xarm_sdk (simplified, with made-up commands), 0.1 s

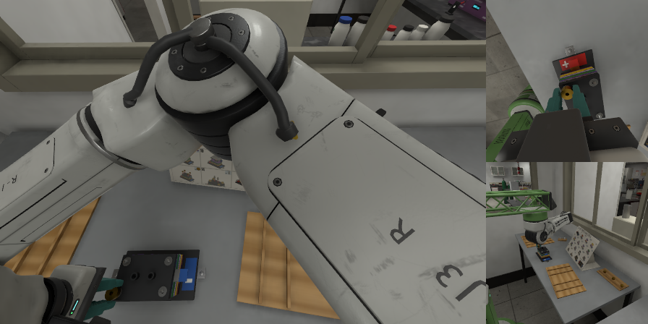R 451 465 106, 0 0 -100, 100 -6 0, 24. Base. Camera 511 197 528, 52 2 -85, 3 -100 0
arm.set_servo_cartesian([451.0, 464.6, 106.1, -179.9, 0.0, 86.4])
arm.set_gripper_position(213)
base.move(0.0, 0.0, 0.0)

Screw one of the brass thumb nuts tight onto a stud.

arm.set_servo_cartesian([451.3, 464.9, 105.1, -179.9, 0.0, 80.4])
arm.set_gripper_position(1)
base.move(0.0, 0.1, 0.0)
